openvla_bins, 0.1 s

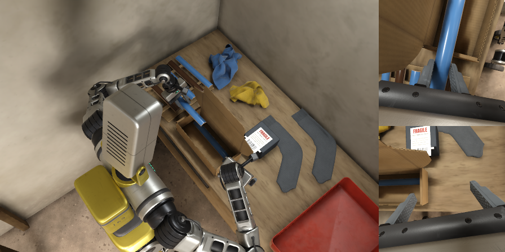R 204 172 1374, 32 8 94, 73 61 -30, 110. L -22 -99 1605, 41 55 73, -75 66 -8, 31. Base. Camera 1493, 1 -47 -88

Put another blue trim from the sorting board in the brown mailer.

128 128 128 128 128 128 255 139 140 122 128 129 129 1 128 128 128
